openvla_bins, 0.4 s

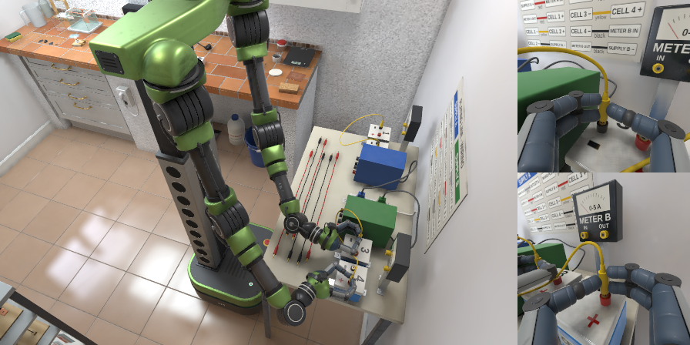R 306 340 1077, 99 -15 7, 16 73 -66, 5, tips 0 -11 127, 12 11 130, -12 11 130. L 362 224 1175, 100 -6 -1, 4 76 -65, 5, tips 0 11 127, 12 -11 129, -12 -11 129. Base. Camera 1180, -4 -65 -76

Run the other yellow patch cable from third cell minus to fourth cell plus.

128 131 132 128 128 128 0 128 128 128 128 128 128 128 128 128 128 132 133 128 128 128 0 128 128 128 128 128 128 128 128 128 128 128 128
